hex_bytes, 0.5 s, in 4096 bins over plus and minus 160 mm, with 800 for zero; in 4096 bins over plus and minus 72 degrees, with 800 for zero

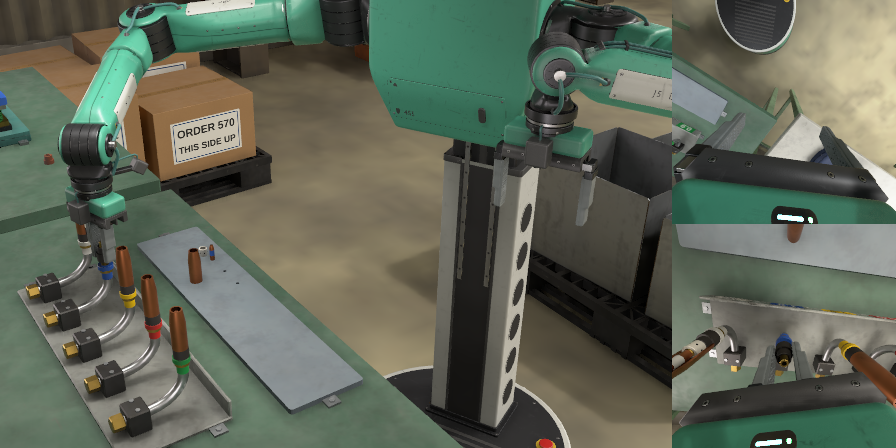R -423 762 1327, 0 100 0, 77 0 -63, 24. L 286 553 1086, 0 100 0, 85 0 -52, 110. Base. Camera 884, 0 47 88, 100 1 0

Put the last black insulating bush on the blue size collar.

7F87FE86C800800800FFF800800800800800800000800800800
